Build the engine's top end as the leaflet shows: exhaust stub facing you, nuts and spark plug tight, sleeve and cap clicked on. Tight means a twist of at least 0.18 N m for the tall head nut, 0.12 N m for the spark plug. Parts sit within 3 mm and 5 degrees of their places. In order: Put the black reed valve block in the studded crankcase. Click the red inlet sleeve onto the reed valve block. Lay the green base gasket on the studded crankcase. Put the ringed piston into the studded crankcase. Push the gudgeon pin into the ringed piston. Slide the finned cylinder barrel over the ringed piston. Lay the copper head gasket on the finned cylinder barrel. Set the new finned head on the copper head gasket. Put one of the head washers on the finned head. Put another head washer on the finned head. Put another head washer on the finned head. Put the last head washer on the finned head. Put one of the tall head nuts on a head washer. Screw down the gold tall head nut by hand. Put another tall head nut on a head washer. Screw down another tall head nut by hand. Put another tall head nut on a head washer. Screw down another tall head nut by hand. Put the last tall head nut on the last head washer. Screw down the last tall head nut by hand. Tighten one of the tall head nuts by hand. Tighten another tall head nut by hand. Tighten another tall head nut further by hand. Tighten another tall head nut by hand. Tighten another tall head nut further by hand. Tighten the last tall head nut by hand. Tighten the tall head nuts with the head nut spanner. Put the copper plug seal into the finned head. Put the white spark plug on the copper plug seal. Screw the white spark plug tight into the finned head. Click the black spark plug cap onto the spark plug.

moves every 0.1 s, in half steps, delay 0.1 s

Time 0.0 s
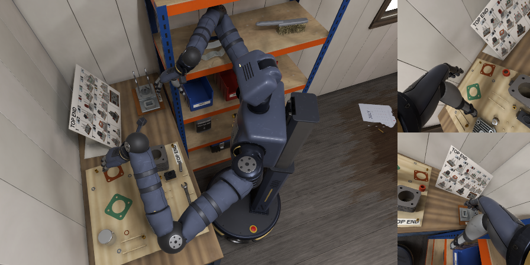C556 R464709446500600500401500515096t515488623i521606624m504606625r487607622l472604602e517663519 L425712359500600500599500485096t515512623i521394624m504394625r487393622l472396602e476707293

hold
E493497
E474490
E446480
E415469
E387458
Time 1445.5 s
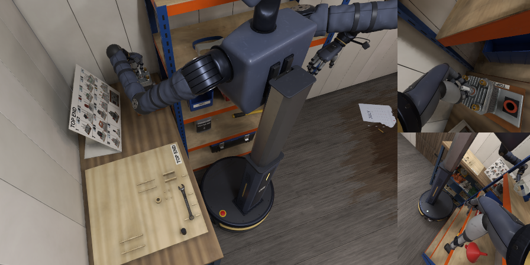C556 R649723490500600500412500453096t515488623i521606624m504606625r487607622l472604602e670623447 L415732507499600501459501409001t512466625i519445626m506455570r490460563l479459556e440694418

Li501515495
Lt495497499i504502499
Lt493500499i505499499
Lt494501500
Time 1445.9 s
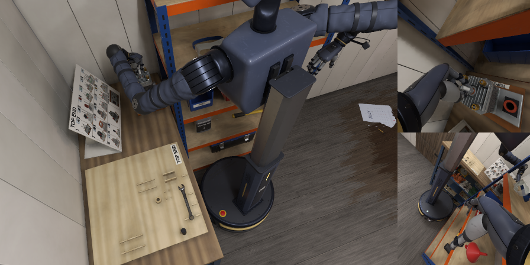C556 R648723490500600500412500453096t515488623i521606624m504606625r487607622l472604602e670623447 L415732507499600501459501409000t509464625i524447626m506455570r490460563l479459556e440694418

Lt499503500i500496500
Lt506506500i495494500
Lt511506500i491494500
Lt511504500i491496500
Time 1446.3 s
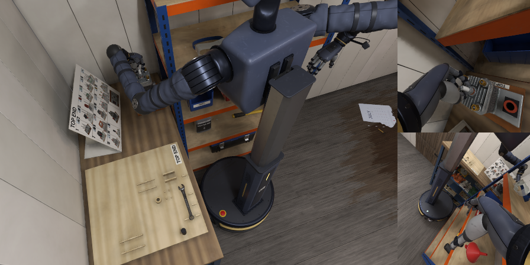C556 R648723490500600500412500453096t515488623i521606624m504606625r487607622l472604602e670623447 L415732507499600501459500409003t506467624i525443626m506455570r490460563l479459556e441695418

Lt506498500i494502500
Lt503491498i499509498
Lt501485497i501515497
Lt498486496i502514496
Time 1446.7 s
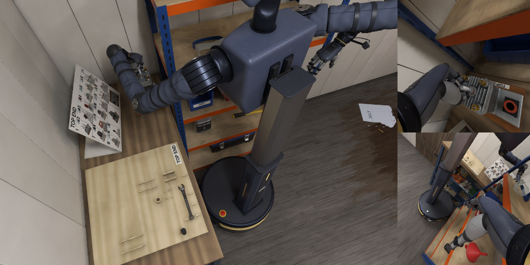C556 R648723490500600500412500453096t515488623i521606624m504606625r487607622l472604602e670623447 L415732507499600501459500409003t516467624i516444625m507455570r490460563l479459556e441695418

hold
Lt498486496i503513495
Li503514495
Lt499485496i503514495
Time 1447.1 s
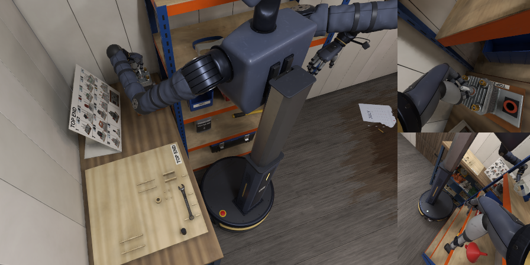C556 R649723490500600500412500453096t515488623i521606624m504606625r487607622l472604602e670623447 L416732507499600501459501409002t515467624i517445626m506455570r490460563l479459556e441695418

Lt499484496
Li502514495
Lt500484496
Li501514495
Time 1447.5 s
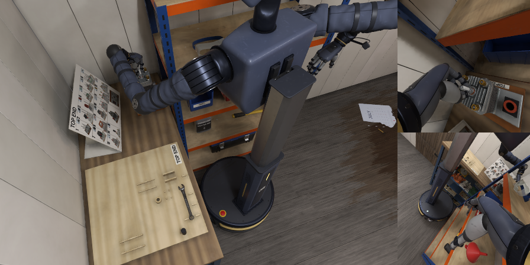C556 R648723490500600500412500453096t515488623i521606624m504606625r487607622l472604602e670623447 L416732507499600501459501409000t512465625i521446626m506455570r490460563l479459556e441695418

Lt495497500i503502500
Lt494499500i504500500
Lt493500499i504498500
Lt497502499i501497500
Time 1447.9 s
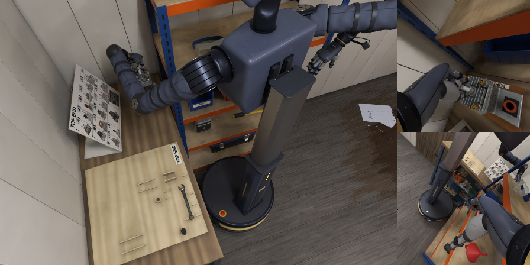C556 R648723490500600500412500453096t515488623i521606624m504606625r487607622l472604602e670623447 L415732507499600501459500409000t506465625i526447626m506455570r490460563l479459556e441695418

Lt503505500i497494500
Lt509506500i492494500
Lt511505500i489495500
Lt509501500i493499500
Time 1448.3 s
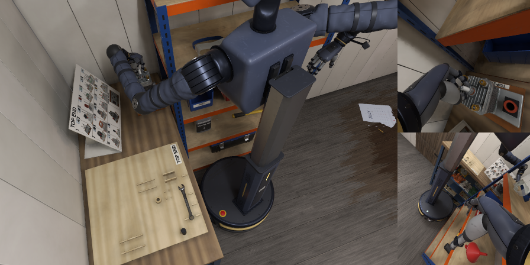C556 R648723490500600500412500453096t515488623i521606624m504606625r487607622l472604602e670623447 L416732507499600501459500409005t508469625i523442626m506455570r490460563l479459556e441695418

Lt504494499i497506499
Lt502487497i502513497
Lt501485496i502515496
Lt498487497i502514496
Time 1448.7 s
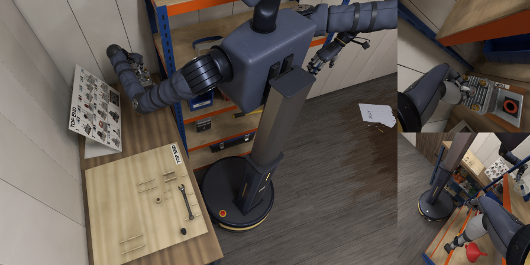C556 R648723490500600500412500453096t515488623i521606624m504606625r487607622l472604602e670623447 L415732507499600501459500409002t516467624i517444626m506455570r490460563l479459556e441695418

Lt497487496
Lt498486496i503514495
Lt498485496
Li503514495
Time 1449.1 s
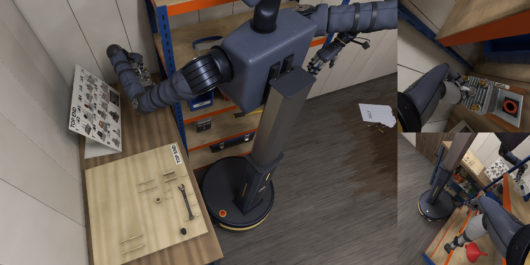C556 R649723490500600500412500453096t515488623i521606624m504606625r487607622l472604602e670623447 L416732507499600501459501409002t514467624i517445626m506455570r490460563l479459556e441695418

Lt499484496i502514495
Lt500484496
Li501514495
Li500514495
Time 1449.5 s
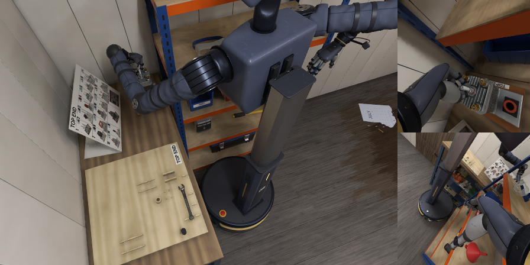C556 R648723490500600500412500453096t515488623i521606624m504606625r487607622l472604602e670623447 L416732507499600501459501409000t512465625i521446626m506455570r490460563l479459556e441695418

Lt494498499i503501499
Lt492500500i504498500
Lt494501500i504497500
Lt500503500i499495500
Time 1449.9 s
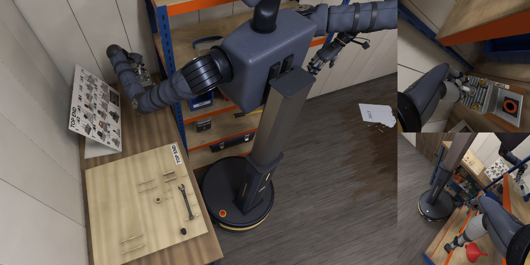C556 R648723490500600500412500453096t515488623i521606624m504606625r487607622l472604602e670623447 L416732507499600501459500409000t504465625i526446626m506455570r490460563l479459556e441695418

Lt507506500i494494500
Lt511506500i490495500
Lt510503499i491498500
Lt506497499i496504499
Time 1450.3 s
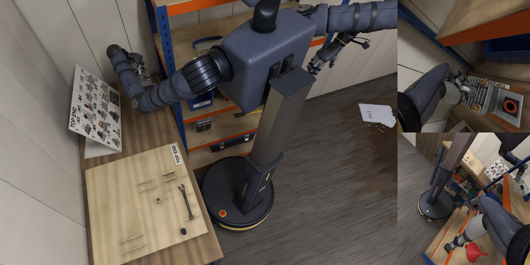C556 R648723490500600500412500453096t515488623i521606624m504606625r487607622l472604602e670623447 L416732507499600501459500409008t513470625i519440626m506455570r490460563l479459556e441695418

Lt503489498i500511498
Lt501485497i502515497
Lt498486497i502514496
hold
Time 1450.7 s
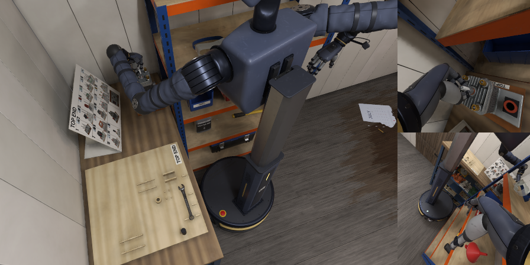C556 R648723490500600500412500453096t515488623i521606624m504606625r487607622l472604602e670623447 L416732507499600501459501409002t516467624i516444626m507455570r490460563l479459556e441695418

Lt498486496
Li503514495
Lt498485496
Lt499484496i503514495
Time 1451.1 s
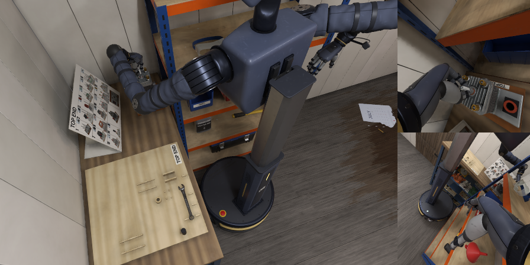C556 R649723490500600500412500453096t515488623i521606624m504606625r487607622l472604602e670623447 L416732507499600501459501409002t515467625i517445626m506455570r490460563l479459556e441695418

Lt499484496
Lt500484496i500514495
Li499514495
Lt495497499i503502499
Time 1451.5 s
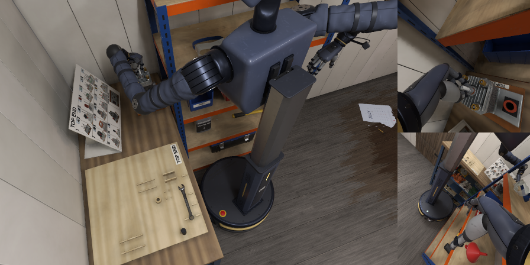C556 R648723490500600500412500453096t515488623i521606624m504606625r487607622l472604602e670623447 L416732507499600501459501409000t511465625i521446626m506455570r490460563l479459556e441694418

Lt493499499i505500499
Lt493500499i505498499
Lt498502500i502496500
Lt504505500i496494501
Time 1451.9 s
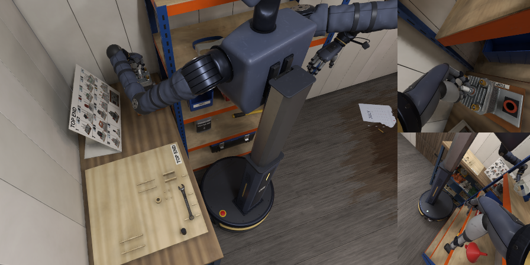C556 R648723490500600500412500453096t515488623i521606624m504606625r487607622l472604602e670623447 L415732507499600501459500409000t504465624i527446625m506455570r490460563l479459556e441695418

Lt510506500i491494500
Lt511505500i490496500
Lt508500500i494501500
Lt503492499i498508499
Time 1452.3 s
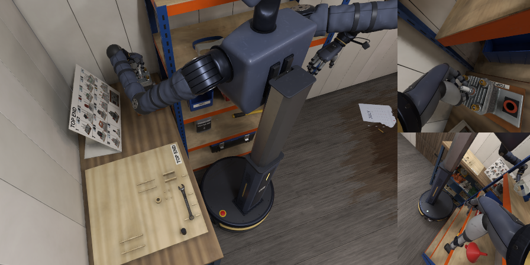C556 R648723490500600500412500453096t515488623i521606624m504606625r487607622l472604602e670623447 L416732507499600501459500409008t514471624i517439626m506455570r490460563l479459556e441695418

Lt501486497i501515497
Lt501485496i502515496
Lt498487496
Lt498486496i503514495
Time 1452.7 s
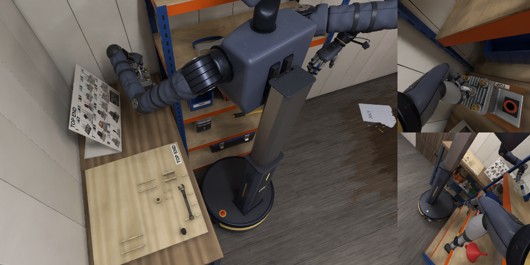C556 R648723490500600500412500453096t515488623i521606624m504606625r487607622l472604602e670623447 L416732507499600501459501409002t516467624i516444626m507455570r490460563l479459556e441695418

Lt498486496
Lt498485496
Li502514495
Lt499484496i502514495
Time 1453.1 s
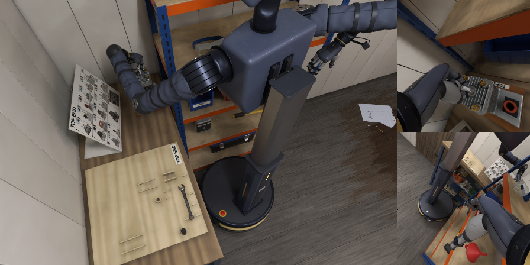C556 R648723490500600500412500453096t515488623i521606624m504606625r487607622l472604602e670623447 L416732507500600501459501409001t514466625i518445626m507455570r490460563l479459556e441695418

Lt500484496i502514495
Li501514495
Lt502484496i500514495
Lt494498500i504501500
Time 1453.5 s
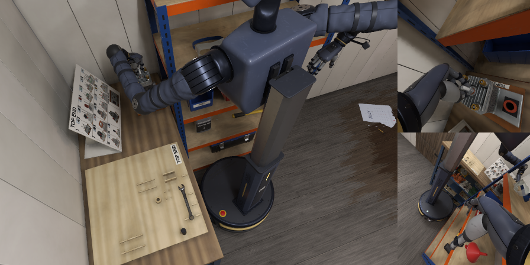C556 R648723490500600500412500453096t515488623i521606624m504606625r487607622l472604602e670623447 L415732507499600501459501409000t510465625i523447626m506455570r490460563l479459556e441695418

Lt493500500i505498500
Lt495501499i503497500
Lt501504499i498494500
Lt507506500i492494500
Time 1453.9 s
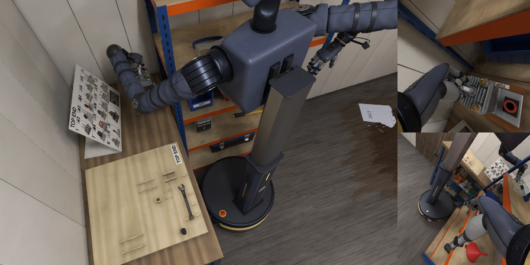C556 R648723490500600500412500453096t515488623i521606624m504606625r487607622l472604602e670623447 L416732507499600501459500409000t504465624i527445626m507455570r490460563l479459556e441695418

Lt511506500i490495500
Lt509502500i492499500
Lt505496499i496505499
Lt502488497i500512497
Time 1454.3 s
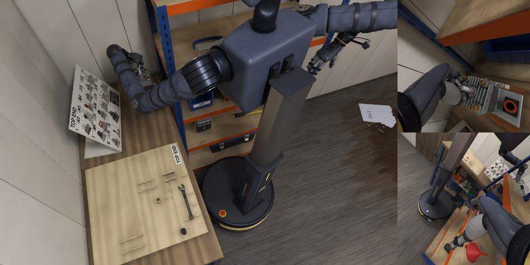C556 R648723490500600500412500453096t515488623i521606624m504606625r487607622l472604602e670623447 L416732507499600501459501409007t515470624i516440626m507455570r490460563l479459556e441695418

Lt501485496i502515496
Lt498486497i502514496
hold
Lt498486496i503514495
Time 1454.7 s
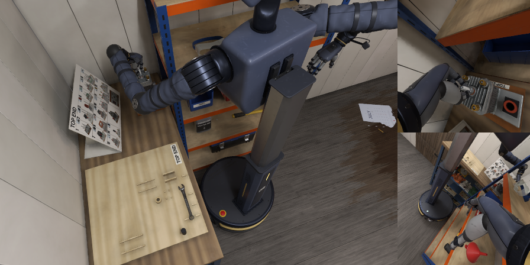C556 R648723490500600500412500453096t515488623i521606624m504606625r487607622l472604602e670623447 L416732507500600501459501409002t515467624i516445626m507455570r490460563l479459556e441695418

Lt498485496
hold
Lt499484496i503514495
hold
